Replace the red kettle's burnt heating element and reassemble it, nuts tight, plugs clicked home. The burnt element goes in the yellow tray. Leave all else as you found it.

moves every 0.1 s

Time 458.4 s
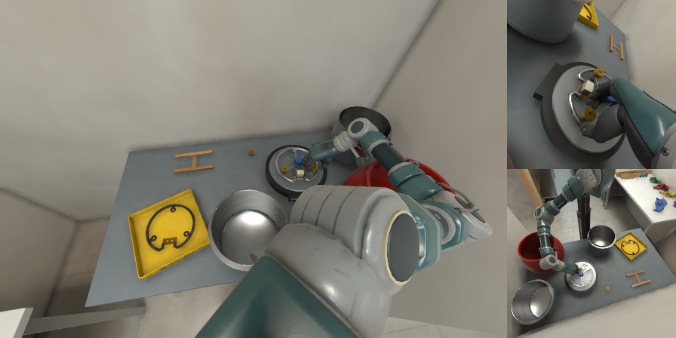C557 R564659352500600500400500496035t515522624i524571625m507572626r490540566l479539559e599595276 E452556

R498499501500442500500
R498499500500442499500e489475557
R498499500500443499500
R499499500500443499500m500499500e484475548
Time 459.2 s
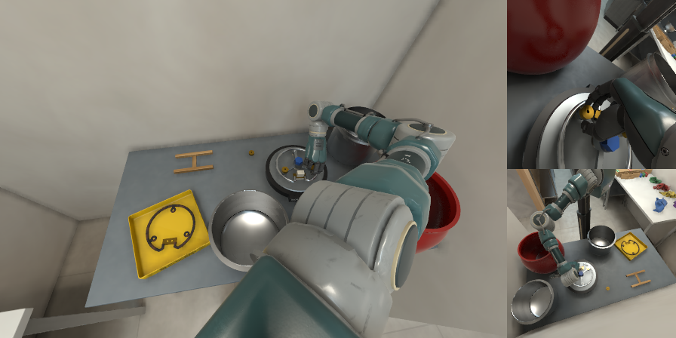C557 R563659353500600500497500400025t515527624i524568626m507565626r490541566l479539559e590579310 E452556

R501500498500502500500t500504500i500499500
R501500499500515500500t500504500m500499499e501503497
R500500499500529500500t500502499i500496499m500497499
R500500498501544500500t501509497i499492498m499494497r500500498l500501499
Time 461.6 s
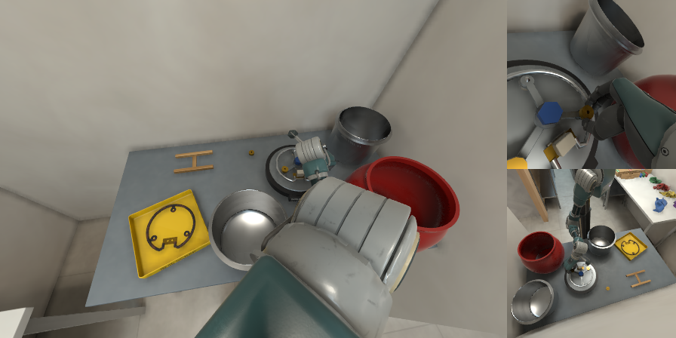C557 R565659352500600501585500552017t516531623i524565625m506561625r490543556l478542551e558632259 E452556

hold
hold
R498500500500498500500t502515495i499491497m500494497
R498500500500496500500t501506498i499496499m500497499
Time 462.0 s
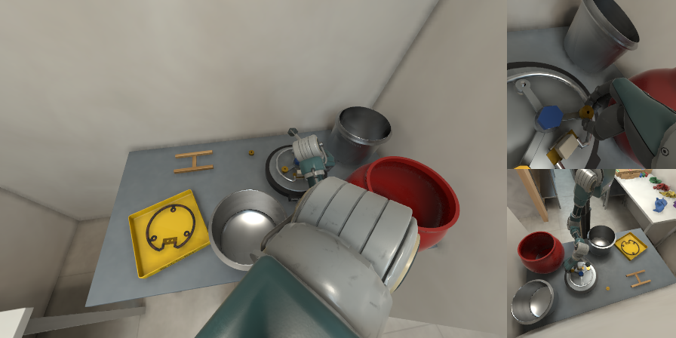C557 R565659352500600500589500545018t516531623i524566625m506561625r490543556l478542551e556633261 E452556

R498499500500489500500t500499500i500501500m500501500
R498500500500480500500i500501500m500501500
R499500500500464500500t500498500i500501500m500502500e537483477
R500500500500451500500t500498500i500502500m500502500
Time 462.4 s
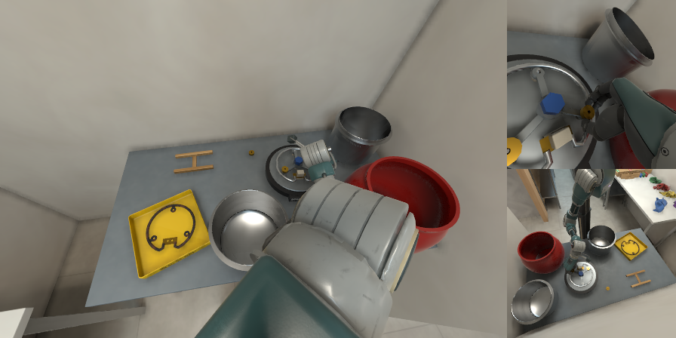C557 R565659352500600500567500574023t516529623i524568626m506564625r490543556l478542551e564630255 E452556

R500500499500444500500t500495500i500504500m500505500
R499500499500443501500t500494501i500505500m500508500r500498503l500499501e565449485
R499499500500443501500i500503500m500508500r500498506l501498505
R500499500501445501500t499498501i500499500r500499504l501499504
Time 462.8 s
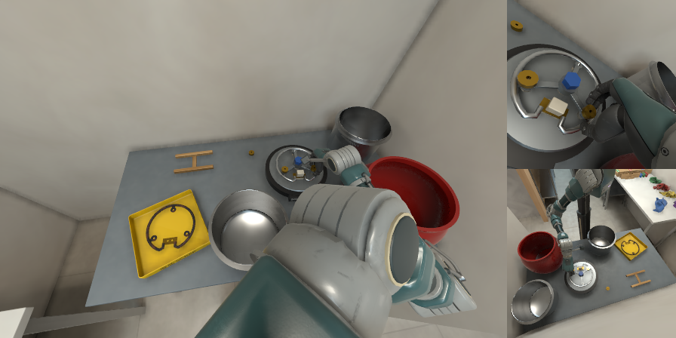C557 R565659352501600499493501600035t516523624i524573626m506572625r490541560l478540554e589611249 E452556

R500499500501450501500i500498500m500501500r500500502l500500504
R500500500500454501500m500499500r500500502l500499504e536443531
R500500501500457500500m500498500e519466531
R499499501501458500500r500500502l501499503e500500523
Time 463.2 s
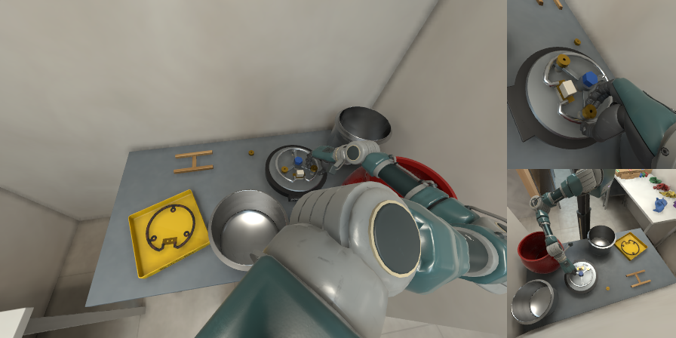C557 R565660352501600500435501576034t515523625i524571626m506572625r490541563l478539558e604589259 E452556

R498498501501457501500r500500502e486526519
R497498500500454501500r500500502e484526528
R498499500500448500500r500500502
R498499501500444500500
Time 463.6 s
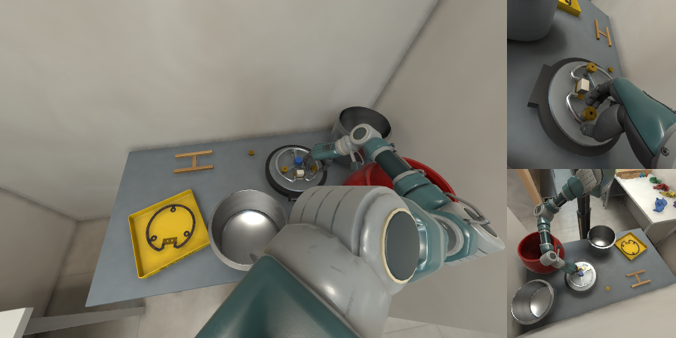C557 R565659352500600501402500518034t515523625i524571626m506571625r490541565l479539559e600596270 E452556

R498499501500442500500
R498499501500442499500
R498499500500442499500e488479557
R498499500500442499500e486473555
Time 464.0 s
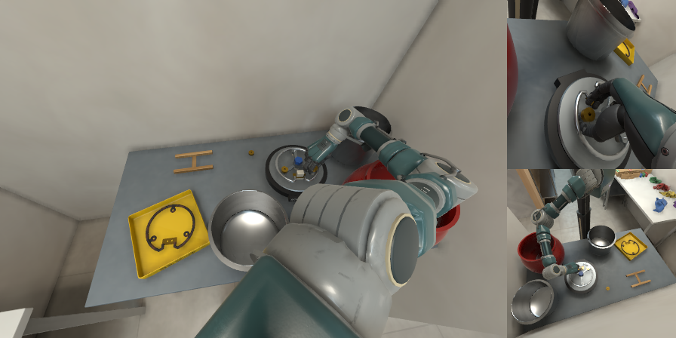C557 R564659352499600501414500449034t515523625i524571626m506571625r490541565l479539559e596589291 E452556

R499499500500442499500
R499498500500443499500t500506500i500494500m500495500
R499499500500443499500e484478535
R499498499500455499500t500506500i500494500m500495500
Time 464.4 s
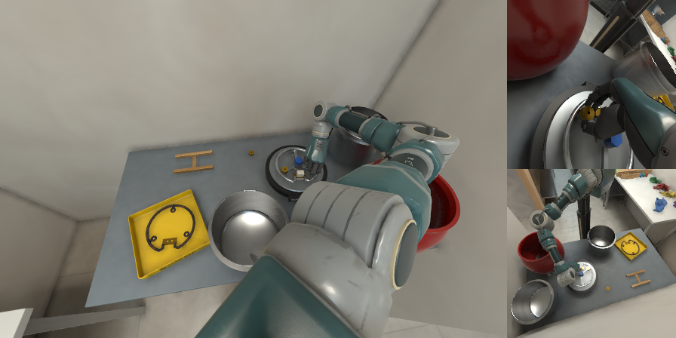C557 R564659352500600500487500401024t515528625i524567626m506567625r490541565l479539559e591580308 E452556

Rt500504500i500495500m500495500
R500499498500500500500t500503499i500496499m500499500
R501500499500514501500t501510497i499493498m500497499r500500499l500500498
R501500499500528501500t502518494i498490497m500494497r500500497l501500497
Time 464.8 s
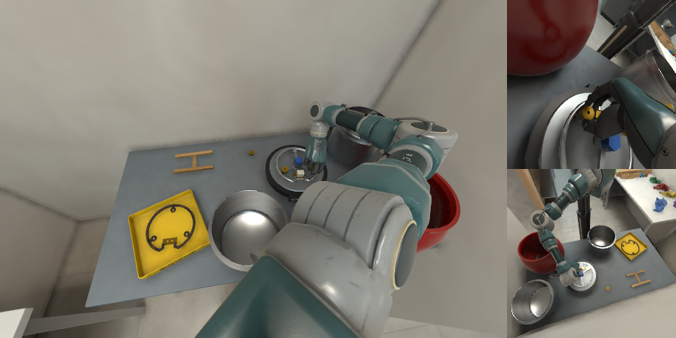C557 R564659353500600500485500401019t514531624i524566626m506564625r490541565l479539558e590578310 E452556

R501500498500543500500t503520493i498488496m500493496
R501500497500553500500t504520494i498486496m500492497r500500497l501501497e513519470
R501500496500557500500r500500497
R501500496500557500500t506520493l500500498e516518456
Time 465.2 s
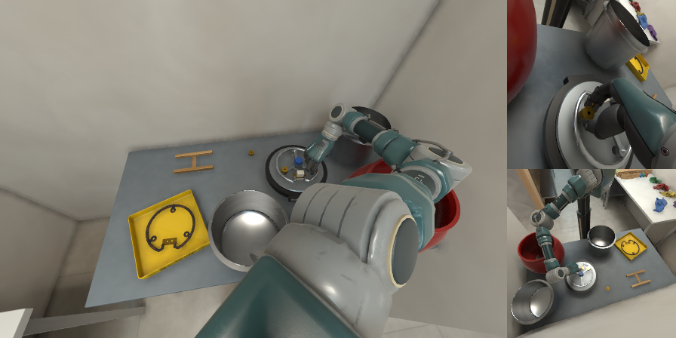C557 R564659352500600500429500430018t512531624i524564626m506563624r490541561l479540555e595585298 E452556

R501500496500558500500t507521493i498488496r500500497l500500498e515518451
R501500496500558500500t508520494i498490497m499494498l500500498e513517447
R501500496500558500500t508518494r500501497l500501498e507522443
R500501495500557500500t508517495i498491497m500495498l500501498e499527441
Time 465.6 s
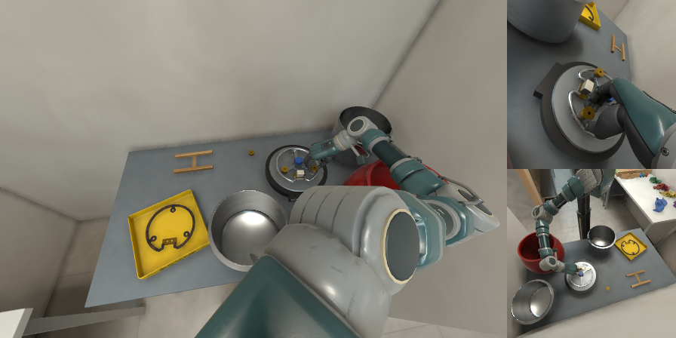C557 R565659352500600500401500513018t512531624i524564626m506563625r490541558l479540552e600592277 E452556

R500501495501557500500t508516495e495525443
R499501495501557500500t508515496r500501499l500501499e486528447
R499501495500556500500e476535452
R498501496500556500500t508518494i497486496m499491497r499501499e468539460
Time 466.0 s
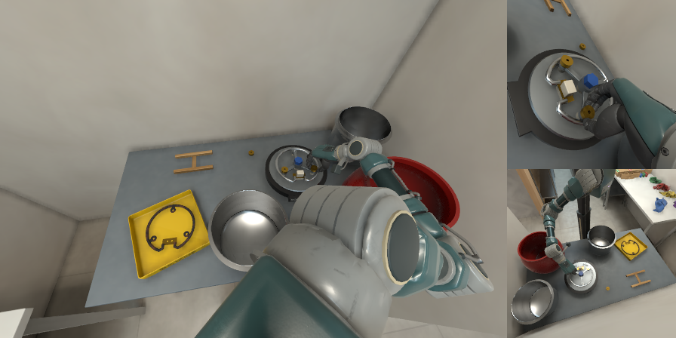C557 R565659352500600500440500580018t513532624i524566626m506564625r490542557l478541551e595604256 E452556

R498501496500556500500t508518494r499501499e460541469
R497501497500557500500e449546480
R497501498500558500500i498484495
R496501498499558499500e442541505
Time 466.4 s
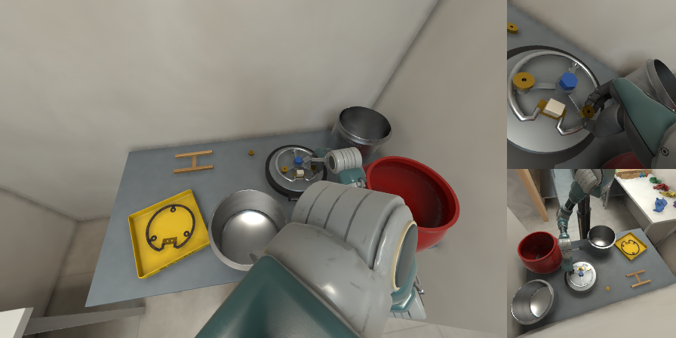C557 R565659352499600501516500599017t517532624i524567626m505562625r490543556l478541551e575622247 E452556

R496501498499558499500t503516494m501494497e463525518
R496501499499558499500t503516495i498485496e480514529
R497500499499558499500e475514537
R497500500499548499500t503518494i498484495
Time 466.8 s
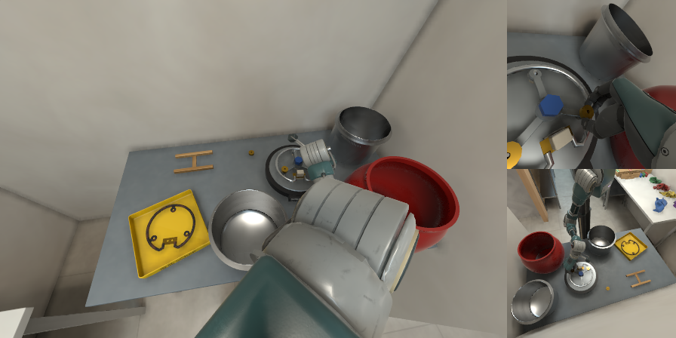C557 R565659352499600500582501557018t516531624i524566626m506562624r490543556l478541551e563630256 E452556

R497499500500527499500
Ri497486496
hold
Rt504512497i497489497m499497499
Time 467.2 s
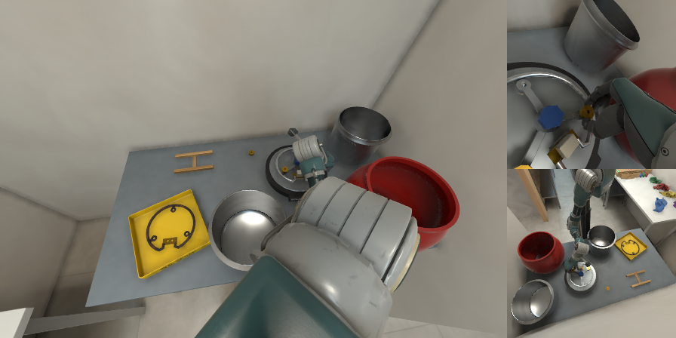C557 R564659352500600501589500545018t515532624i524566626m506562624r490543556l478541551e557633261 E452556

Rt502506498i499494498m500498499
R499500499499498500500t500501500i501499500m500499500
R499500499500494500500t500499500i501500500m501501500
R499500499500487500500t500499500i500501500m500502500
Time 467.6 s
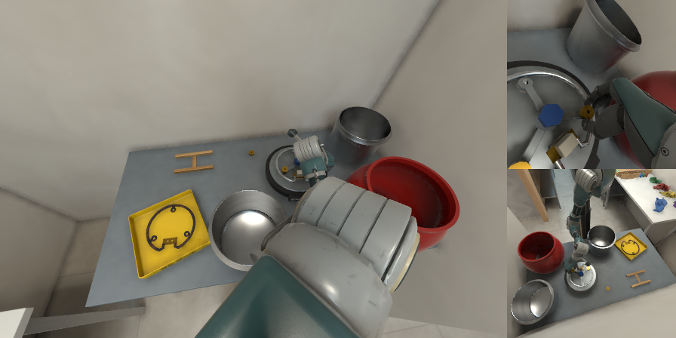C557 R564659352500600500587500550021t515530624i525568626m506564624r490543556l478541551e557633260 E452556

R499500499500474500500t500498500i500502500m500502500e528488484
R500500500500458500500t500498500m500503500
R501500500500447500500t500493500i499504499m500507500r500498502l500499502e558465473
R500499499501443500500i499503499m500508500r501497504l501497503
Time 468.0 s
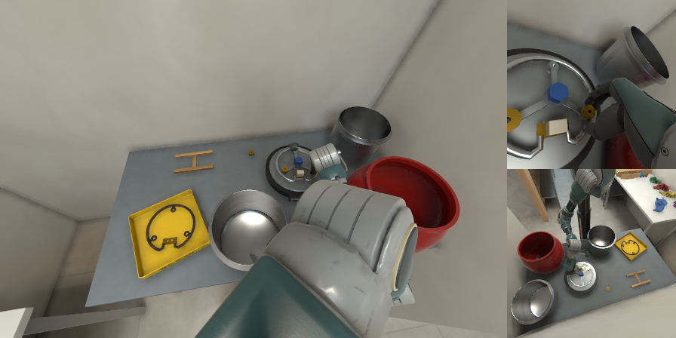C557 R565659352500600499543500590030t515525624i524571626m506570625r490541557l478541552e573624252 E452556

R500499499501444501500i499502499r500499506l501498505
R500500500501445501500m500500501r500500504
R501499501501447501500i500499500r500500503
R501499501500453500500r500500502l500500502
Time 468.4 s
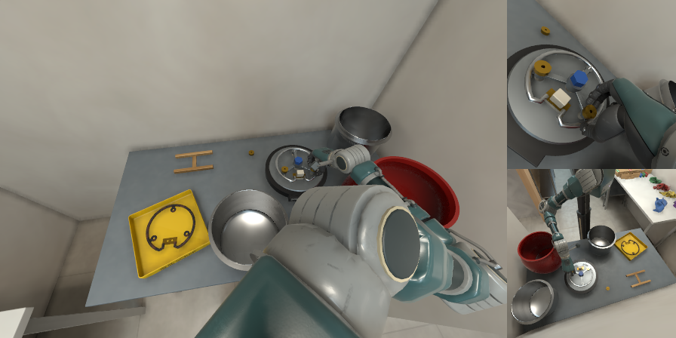C557 R565660352500600500469500595034t515523624i524572625m506572625r490540563l479539556e597600252 E452556

R500499500500459500500r500500502
R499500501500462500500r500500502l500500502e511479525
R499499501500460501500r500500502e493514517
R498498500500458501500r500500502l501500502e482534517
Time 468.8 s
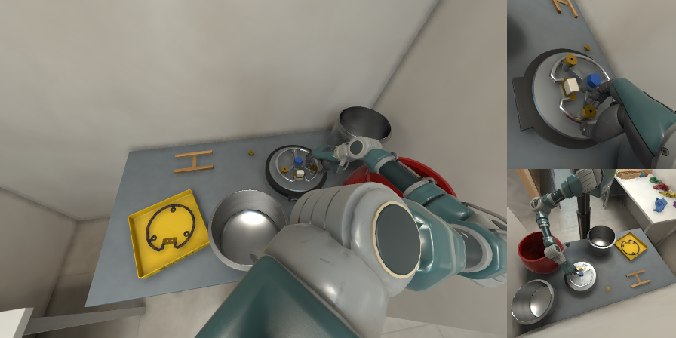C557 R565660352501600499428501570034t515523624i524571625m506571625r490540565l478539559e603590261 E452556

R497499500501453501500e481531527
R497500500500448500500
R498499501500443500500
R498498501500442499500
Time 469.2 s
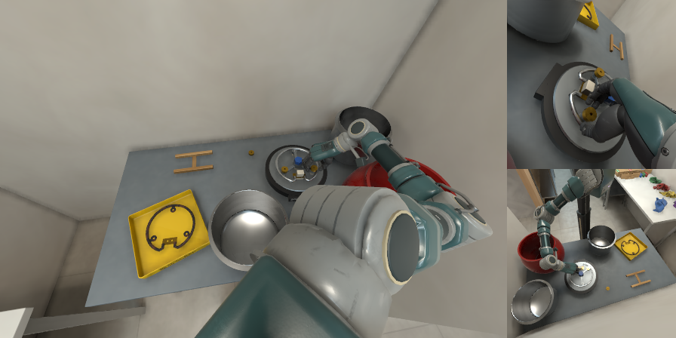C557 R564660352500600500400500496034t515523624i524571625m506571625r490540566l479539560e599596276 E452556

R498499501500442499500
R498499500500442499500e489477557
R499499500500442499500
R499498500500443499500m500499500e485474548
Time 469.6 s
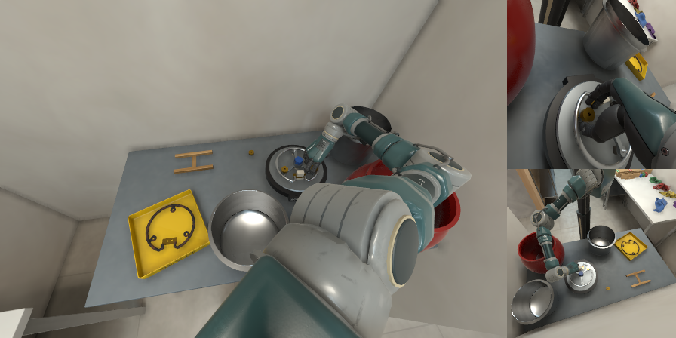C557 R564659352500600501435500424034t515523624i524571625m506571625r490540566l479539560e595587297 E452556

R499498500500443499500t500504500i500495500m500495500
R499498500500443499500m500495500
R499499499500457500500t500504500i500495500m500494500
Rt500504500i500495500m500495500
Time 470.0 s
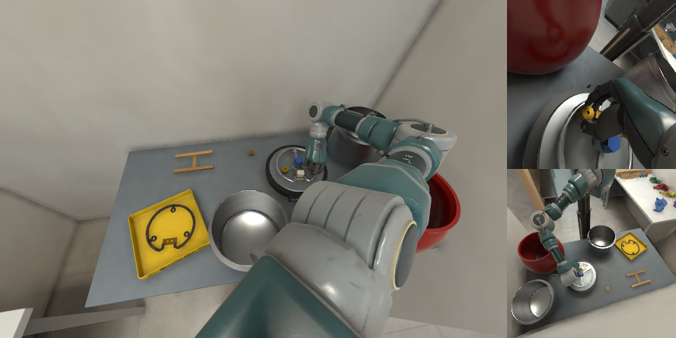C557 R564659352500600500497500400025t515527624i524567626m506565626r490540566l479539560e590579309 E452556

R500500498500502500500t500504500i500499500
R500500499500515500500t500504500
R500500499500529500500t500506499i499495499m500497499r500500499l500500499
R501500498500544500500t502514496i498490498m500492497r500500497l500500498e509514479
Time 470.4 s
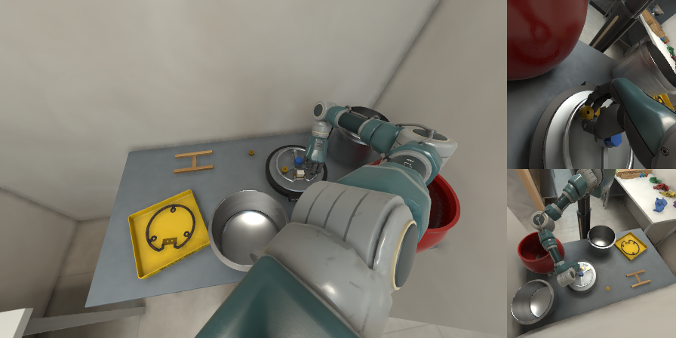C557 R564659352500600500469500405020t514530624i524566626m506563626r490540566l479539559e591581308 E452556

R502500497500554500500t502516495i498488497m500491496l501500497
R502500496500557501500t504517494r500500497
R502500496500558501500t505518494r500500497l501501497e515520455
R501500496500558500500t506520493i498490496m499492496r500500497e514518451
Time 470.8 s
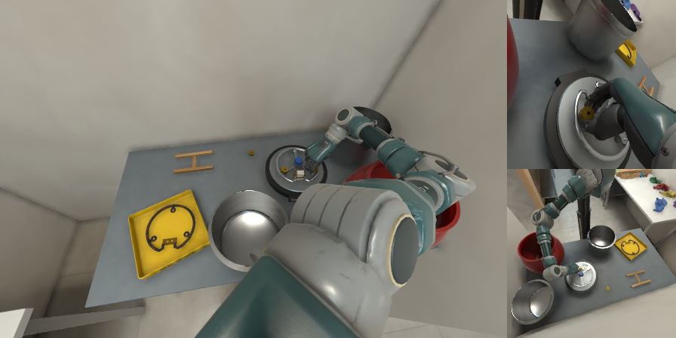C557 R564660352500600500410500456018t512530624i524564625m507561625r490540562l479539556e596589292 E452556

R501500496500558500500t507521493r500500497l500500498e512517448
R501500495500558500500r500500497l500500498e509516445
R501500495500558500500t508522492i499489497m500491496l500500498e501521443
R500500495500557500500t508522492m500490496r500501497l500501498e493525444
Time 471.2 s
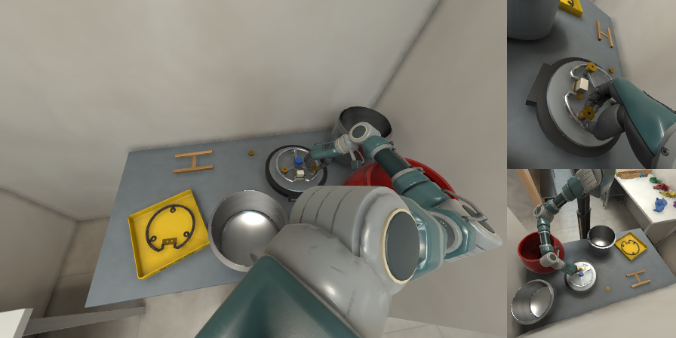C557 R565659352500600500406500535017t512531623i524565625m506562625r490540559l479540553e599595271 E452556

R500500494500557500500i498487496l500501498e489525448
R499501494500556500500e478532453
R498501495500556500500t509521493m500488495r499501499l500501499e468538460
R498501496500557500500e457544469
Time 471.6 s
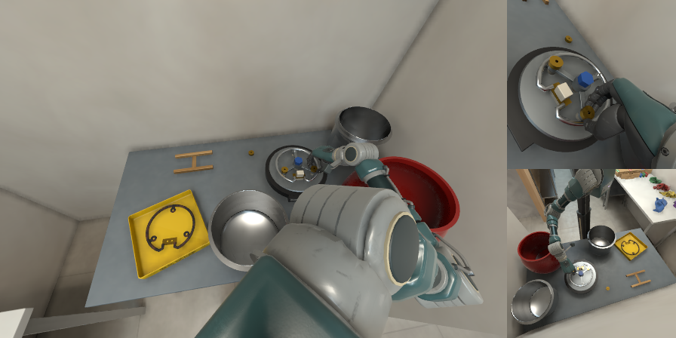C557 R565659352500600500459500591017t512532623i524565625m506562625r490542557l478541551e591608252 E452556

R498500497500557500500e448547481
R497500498500556499500t509520493m499488495r500502499e445545493
R497501499499556499500t509519494i498487496m499489495e452535506
R497500499499557499500t510518493i498488496e471521518
